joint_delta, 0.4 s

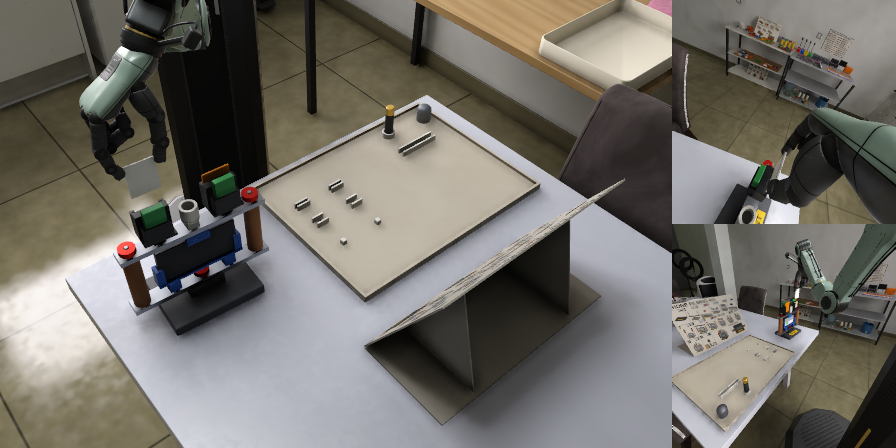R joints -7 19 116 -28 -105 56, 640 -3 1094, 20 15 -97, 52 -85 -3, 29, tips 20 23 149, 20 87 150, 8 54 75, -13 51 68. Torso joints 760. Base. Camera 1455 265 1778, -70 3 -71, 4 100 1

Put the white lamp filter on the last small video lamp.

R503487482502531517485t500508499i500493499m500500500r500499501 B500500500
